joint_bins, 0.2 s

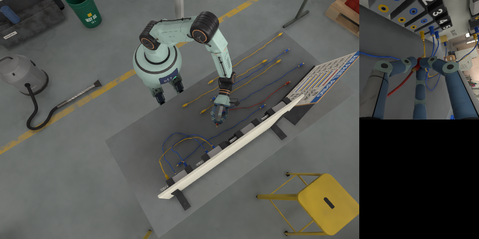R joints -28 48 109 83 -69 39, 558 48 959, 63 -70 -34, -52 -71 48, 8, tips 0 -13 145, 8 5 144, -10 10 147. Torso joints 313. Base. Camera 844 -285 2083, -35 13 -93, 54 84 -8

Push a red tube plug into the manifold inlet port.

128 124 142 98 131 139 0 128 128 128 128 128 128 128 128 128 128 128 128 128
